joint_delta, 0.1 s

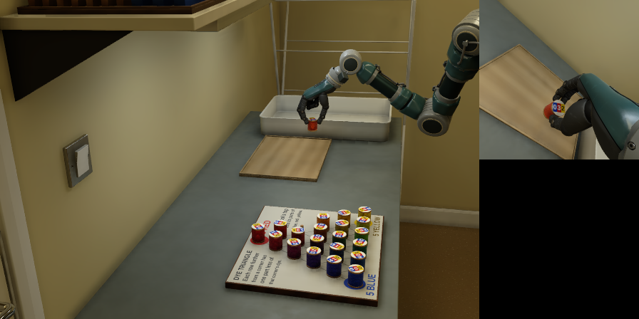R joints -20 22 74 115 31 -86 1, 188 -622 135, 2 -5 -100, 58 -81 5, 25, tips 15 27 124, 24 67 125, 6 67 124, -10 42 57, -22 42 52. Torso joints 792. Base. Camera 1589 511 708, -64 -68 -37, -72 69 -4

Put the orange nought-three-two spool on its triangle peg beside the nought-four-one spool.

R529514428511497498507485t501512497i499493499m500495499r500500500l500500499 B500500500
